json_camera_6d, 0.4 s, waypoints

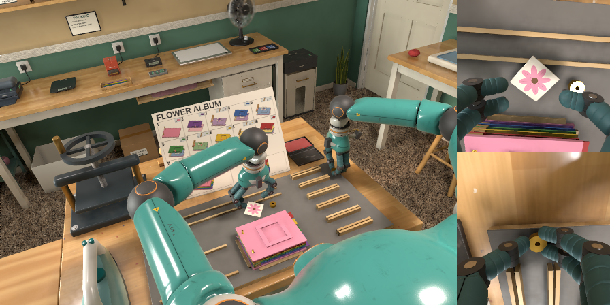R 358 52 1107, 9 80 60, 34 54 -77, 10, tips 0 -13 144, 12 13 145, -12 16 146. L 74 143 978, 5 73 68, 93 -28 24, 51, tips 0 34 132, 12 -33 133, -12 -33 133. Base. Camera 1638, -10 -80 -59
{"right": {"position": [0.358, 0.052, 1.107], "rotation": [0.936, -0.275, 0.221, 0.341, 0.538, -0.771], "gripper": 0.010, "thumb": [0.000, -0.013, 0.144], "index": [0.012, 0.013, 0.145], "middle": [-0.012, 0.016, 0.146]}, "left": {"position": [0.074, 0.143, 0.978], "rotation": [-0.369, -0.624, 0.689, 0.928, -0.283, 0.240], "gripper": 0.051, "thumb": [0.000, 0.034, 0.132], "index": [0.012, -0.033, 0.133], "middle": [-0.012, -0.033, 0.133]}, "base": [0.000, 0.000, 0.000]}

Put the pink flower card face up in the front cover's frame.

{"right": {"position": [0.358, 0.052, 1.107], "rotation": [0.936, -0.275, 0.221, 0.341, 0.538, -0.771], "gripper": 0.000, "thumb": [0.000, -0.004, 0.140], "index": [0.012, 0.007, 0.143], "middle": [-0.012, 0.006, 0.142]}, "left": {"position": [0.076, 0.145, 0.977], "rotation": [0.081, -0.693, 0.716, 0.996, 0.029, -0.084], "gripper": 0.051, "thumb": [0.000, 0.035, 0.132], "index": [0.012, -0.034, 0.133], "middle": [-0.012, -0.034, 0.133]}, "base": [0.000, 0.000, 0.000]}
